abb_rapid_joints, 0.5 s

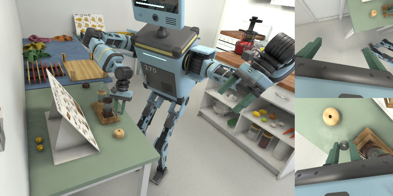R joints 130 10 -112 101 -95 63 65, 482 27 91, 22 11 -97, 47 -88 1, 25. L joints 117 67 -40 69 95 -115 -40, 497 527 389, 33 -39 -86, -76 -65 0, 110. Torso joints 402. Base. Camera 1127 622 678, -73 -48 -49, -60 80 11
T_ROB_R: MoveAbsJ [130.2,10.0,-111.6,101.4,-94.7,62.7,64.6], vmax, fine, tool0;
T_ROB_R: g_MoveTo 24.9;
T_ROB_L: MoveAbsJ [117.2,67.0,-40.0,69.2,95.4,-115.4,-40.3], vmax, fine, tool0;
T_ROB_L: g_MoveTo 110.0;
Set_torso [401.7];
Set_base [0.0,0.0,0.0];

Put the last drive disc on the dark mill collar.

T_ROB_R: MoveAbsJ [138.8,17.6,-105.9,108.4,-87.0,70.4,67.1], vmax, fine, tool0;
T_ROB_R: g_MoveTo 0.5;
T_ROB_L: MoveAbsJ [117.3,67.0,-40.0,69.1,95.3,-115.4,-40.3], vmax, fine, tool0;
